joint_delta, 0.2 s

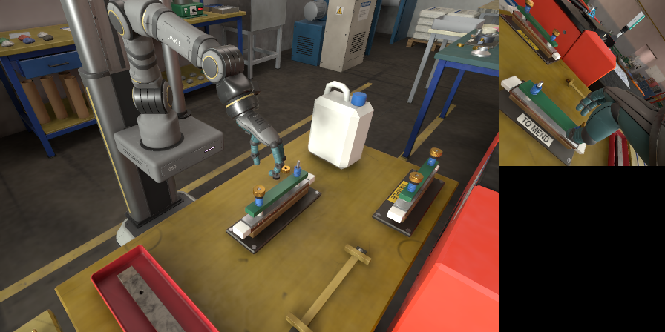R joints 46 17 47 94 -17 38 7, 562 -33 143, 0 0 -100, 100 -2 0, 34, tips 12 16 104, 20 63 105, 6 63 105. Torso joints 365. Base. Camera 876 -404 497, -56 58 -59, 72 70 0

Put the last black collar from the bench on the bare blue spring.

R466429508605505452574501t500500500i500501500m500500500 B500500500
